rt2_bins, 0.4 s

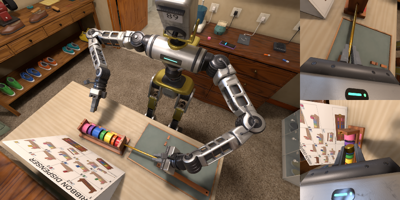R 455 -293 124, 75 7 -66, -61 -32 -73, 27. L 507 125 52, 7 -71 -70, -100 -9 0, 9. Base. Camera 688 178 799, -53 -27 -81, -47 88 1

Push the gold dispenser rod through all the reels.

0 160 85 107 162 130 99 212 128 128 128 128 128 128 255 128 128 128
